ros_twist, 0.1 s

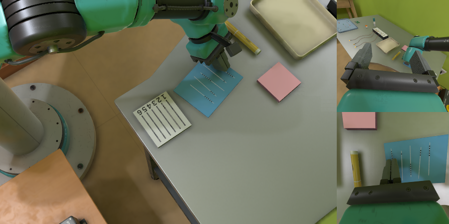R 707 108 24, 50 -25 -83, -45 -90 0, 0. L 509 274 304, 99 -1 -13, -1 -100 -4, 94. Camera 678 -373 935, -8 34 -94, 98 19 -1

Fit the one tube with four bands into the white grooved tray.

right_twist: {linear: {x: 0.000, y: 0.000, z: 0.035}, angular: {x: 0.00, y: 0.00, z: 0.00}}
right_gripper: {position: 0.000}
left_twist: {linear: {x: 0.000, y: 0.000, z: 0.000}, angular: {x: 0.00, y: 0.00, z: 0.00}}
left_gripper: {position: 0.094}
